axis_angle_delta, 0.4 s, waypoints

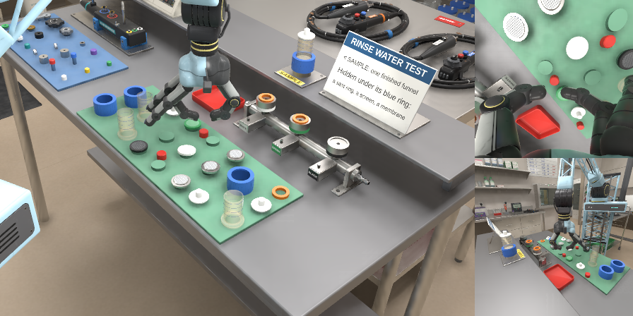R 739 -85 909, 0 0 -100, -48 88 0, 24, tips 0 -25 158, 30 125 156, 0 22 160, -30 125 157. Camera -231 -595 1626, 73 32 -60, 42 -91 4

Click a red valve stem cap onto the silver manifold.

position: 0.0 0.4 -3.7; rotation: -0.76 0.09 0.64 0.4; gripper: 2.4; thumb: 0.0 0.1 -0.1; index: 0.0 -0.1 0.0; middle: 0.0 -0.2 0.0; ring: 0.0 0.0 0.1
